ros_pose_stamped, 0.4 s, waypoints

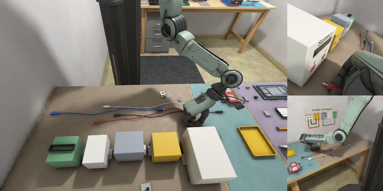R 496 -287 -3, 16 -18 -97, -77 -64 0, 0, tips 22 42 128, 25 66 130, 8 54 76, -14 51 67. Base. Camera 453 -673 564, -33 56 -76, 84 54 3
pose: {position: {x: 0.4961, y: -0.2866, z: -0.0035}, orientation: {x: 0.898, y: -0.422, z: 0.110, w: 0.050}}
gripper: {position: 0.0000}
thumb: {thumb_x: 0.0223, thumb_y: 0.0419, thumb_z: 0.1275}
index: {index_x: 0.0248, index_y: 0.0661, index_z: 0.1301}
middle: {middle_x: 0.0082, middle_y: 0.0537, middle_z: 0.0760}
ring: {ring_x: -0.0138, ring_y: 0.0512, ring_z: 0.0675}
base: {forward: 0.0000, left: 0.0000, turn_left: 0.000}

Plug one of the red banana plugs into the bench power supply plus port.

pose: {position: {x: 0.4985, y: -0.2885, z: 0.0177}, orientation: {x: 0.891, y: -0.437, z: 0.109, w: 0.056}}
gripper: {position: 0.0003}
thumb: {thumb_x: 0.0233, thumb_y: 0.0469, thumb_z: 0.1262}
index: {index_x: 0.0257, index_y: 0.0610, index_z: 0.1278}
middle: {middle_x: 0.0082, middle_y: 0.0534, middle_z: 0.0762}
ring: {ring_x: -0.0138, ring_y: 0.0510, ring_z: 0.0672}
base: {forward: 0.0006, left: 0.0001, turn_left: -0.001}
